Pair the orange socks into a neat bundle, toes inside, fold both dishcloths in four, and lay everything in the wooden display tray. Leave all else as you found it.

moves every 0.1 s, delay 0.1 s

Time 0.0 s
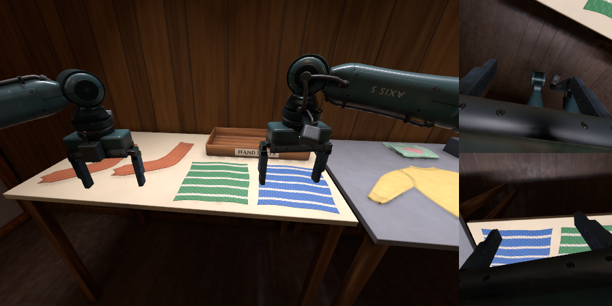C528 R532562336500600500400500491110e598520301 L432568339500600500600500508110e388526280

hold
B501501500
B503503500
B505506501
B508509501
B511512501
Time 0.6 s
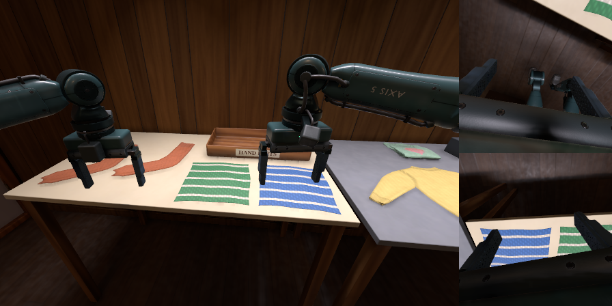C528 R532562336500600500400500491110e597520301 L432568339500600500600500508110e387526280

B514514501
B516517501
B519520502
B521523502
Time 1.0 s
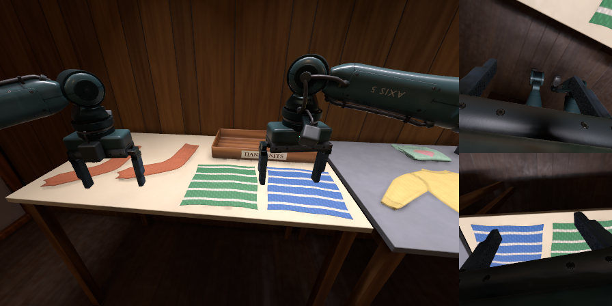C528 R532562336500600500400500491110e597520301 L432568339500600500600500508110e387526280

B523525502
B525527502
B528529503
B530531503
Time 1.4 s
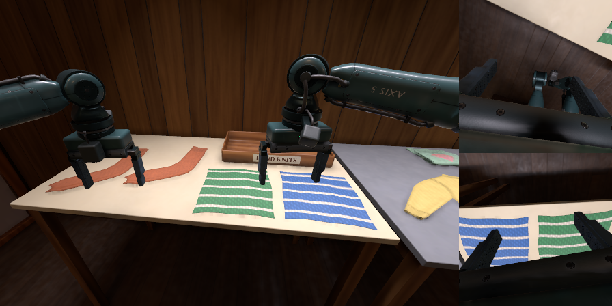C528 R532562336500600500400500491110e597520301 L432568339500600500600500508110e387526280

B531533503
B532535503
B533536503
B535537503
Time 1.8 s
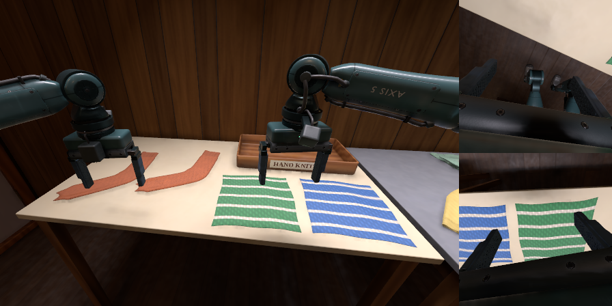C528 R532562336500600500400500491110e598520301 L432568339500600500600500508110e388526280

B536538503
B536539503
B537540503
B537540503
